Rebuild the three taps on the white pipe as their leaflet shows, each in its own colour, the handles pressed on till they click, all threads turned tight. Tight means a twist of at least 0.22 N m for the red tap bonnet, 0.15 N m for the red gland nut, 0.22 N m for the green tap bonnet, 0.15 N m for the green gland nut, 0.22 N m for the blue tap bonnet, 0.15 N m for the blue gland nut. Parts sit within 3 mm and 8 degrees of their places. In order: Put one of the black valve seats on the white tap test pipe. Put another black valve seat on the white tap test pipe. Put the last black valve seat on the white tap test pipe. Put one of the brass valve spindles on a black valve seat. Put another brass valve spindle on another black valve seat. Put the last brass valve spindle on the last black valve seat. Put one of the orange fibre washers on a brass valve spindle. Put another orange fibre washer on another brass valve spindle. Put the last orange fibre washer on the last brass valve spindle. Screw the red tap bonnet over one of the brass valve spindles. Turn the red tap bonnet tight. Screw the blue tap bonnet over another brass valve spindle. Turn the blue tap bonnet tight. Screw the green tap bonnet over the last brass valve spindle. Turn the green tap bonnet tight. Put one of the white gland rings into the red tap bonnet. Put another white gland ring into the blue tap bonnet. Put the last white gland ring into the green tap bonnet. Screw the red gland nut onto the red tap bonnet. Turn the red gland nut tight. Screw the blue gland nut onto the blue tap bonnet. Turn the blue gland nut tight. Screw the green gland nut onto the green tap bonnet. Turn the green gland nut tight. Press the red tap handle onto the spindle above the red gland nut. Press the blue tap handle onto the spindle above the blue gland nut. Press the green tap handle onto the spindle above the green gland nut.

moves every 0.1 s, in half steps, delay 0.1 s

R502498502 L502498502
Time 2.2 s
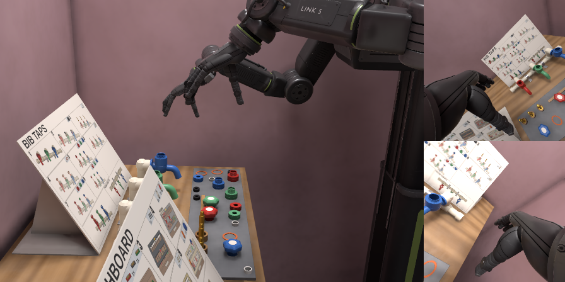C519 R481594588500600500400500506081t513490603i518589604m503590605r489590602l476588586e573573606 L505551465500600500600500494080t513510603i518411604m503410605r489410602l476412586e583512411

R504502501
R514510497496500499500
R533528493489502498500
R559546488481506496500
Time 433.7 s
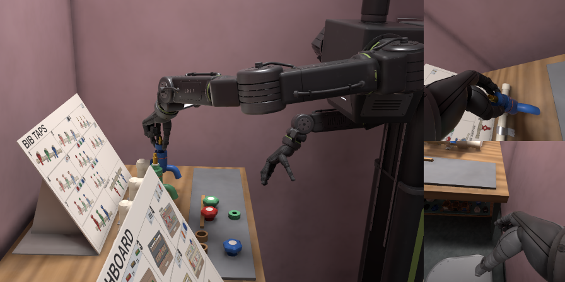C519 R560647582508584446412531536081t513490603i518589604m503590605r489590602l476588586e651587598 L469605546501600497555497417024t511480604i521444606m506443606r492466549l483467544e529547471

L501498496504610501500
L504498497504600499500
L504498497504572499500e502484614
L505498497504542499500t500486497i498511497m500509497r499499500l500499500
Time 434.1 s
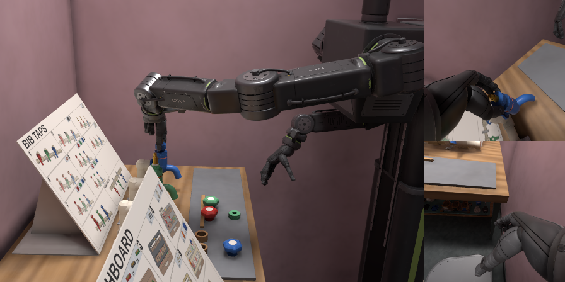C519 R560646582508584447412531536081t513490603i518589604m503590605r489590602l476588586e651587598 L469605546500600499497499400023t511480604i521444606m505444606r492465548l482466543e529552484

Lt501494499i499504499m500503499r500499500
L503498495500502500500t501500500i500499500m500499500r500501500l500501500
L501498496498474500500t501501500i500498500m500499500r500501500l500501500
L502498498498446500500t500502500i500498500m500499500e496500407
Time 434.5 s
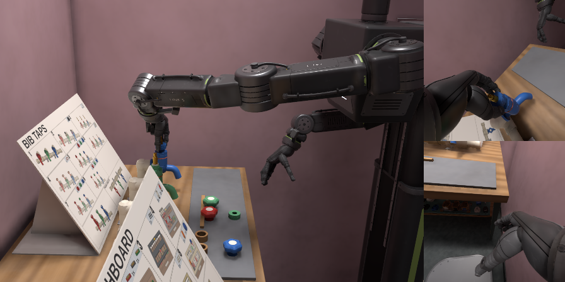C519 R560647582508584447412531536081t513490603i518589604m503590605r489590602l476588586e651587598 L469605546500600500486500401026t511481605i521442606m505442606r492465548l482466543e529550493

L502498498500422500500t500502500i500498500m500498500
L504498497500404500500t500505500i500495500m500495500r500500501l500500501
L506498499502390500500t501503500i499495499m500496499r500500503e497448421
L508500500504382501500t501501500i498497499l501501504e496436448
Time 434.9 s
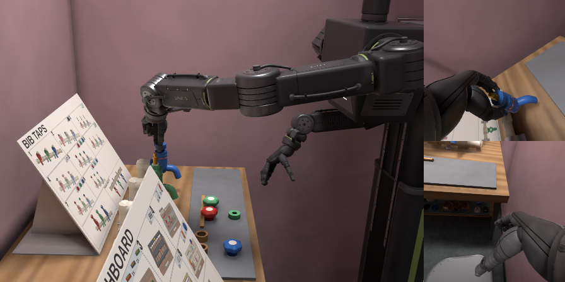C519 R560646582508584447412531536081t513490603i518589604m503590605r489590602l476588586e651587598 L468605545500600497529497404033t511484605i522438606m505439606r492466548l482466543e529549478

L509500502504380501500i499500499r500500505e499456474
L507498503504378501500i499501500l500499504e500478498
L502496502505370503500r500500504l500500503
L498496502503360504500t501497500i500502500m500502500l500500503
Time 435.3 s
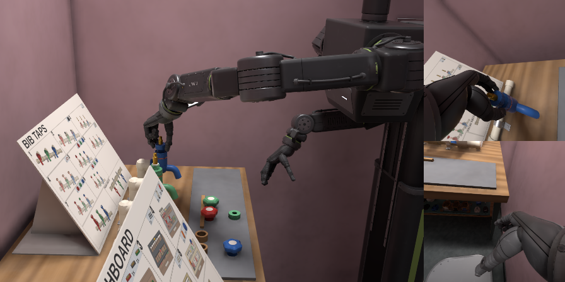C519 R560646582508584447412531536081t513490603i518589604m503590605r489590602l476588586e651586598 L469605545502600498582498443035t512484605i520437605m505437605r492466553l482467548e529542472

L496494501501354506500t500495500i500505500m500505500
L498494502501354504500t500495500i500505500e500528602
L502496500499390504500t500498500i500505500m500505500
L504498501498436502500t501500500i500505500m500505500
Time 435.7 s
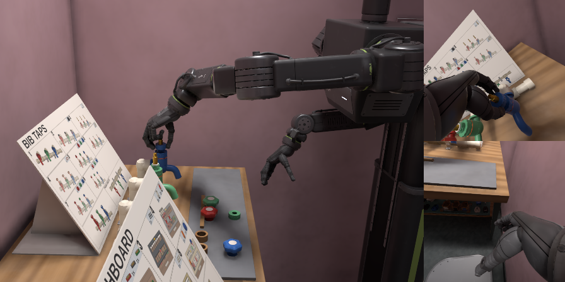C519 R560646582508584447412531536081t513490603i518589604m503590605r489590602l476588586e651587598 L469605545501600501598499519029t511483605i520441605m505441605r492466555l482467550e528543482

Li500505500m500505500
Li500505500m499500500
Lt502492499i500502499m500502499
Lt503484497i499504499m500505498r500500498l500500498
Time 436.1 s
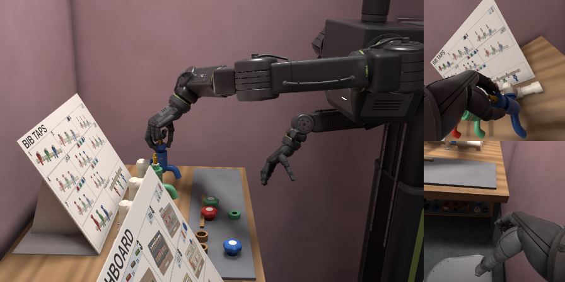C519 R560646582508584447412531536081t513490603i518589604m503590605r489590602l476588586e651587598 L469605545500600500593500536027t511484605i520445606m505444606r492466555l482467550e528545489

L504498499500520498500i499505498m500506497l501500498
L502498500500564498500t502485497i499507498m500507498r500500498
L502500500500606500500r500500498l501500498
L502498500502634500500r500500498e503494404
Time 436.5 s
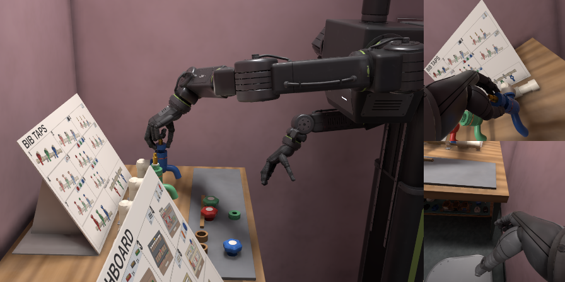C519 R560647582508584446412531536081t513490603i518589604m503590605r489590602l476588586e651587598 L469605546501600499598499519024t511481605i520444605m505444605r492466553l483467548e528545486

L504498499502644500500t502484496i499508498m500508497r500500498l500500498
L504498499502642500500t502482496i498509498m499509497r500500498l500500498
L504498499502638502500t502481495i498510497m499510496r500500498
L504498497502634502500t502482495i498511497r500500498l500500498
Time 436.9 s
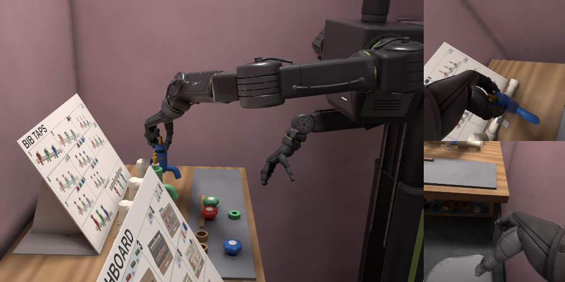C519 R560647582508584447412531536081t513490603i518589604m503590605r489590602l476588586e651587598 L469605546502600498583498444024t511480605i520444606m505444605r492466551l482467546e529545473

L502498498504630501500r500500498
L502498498504622499500r500499498l500499498
L502498498504612499500
L504500497504602499500t499483495
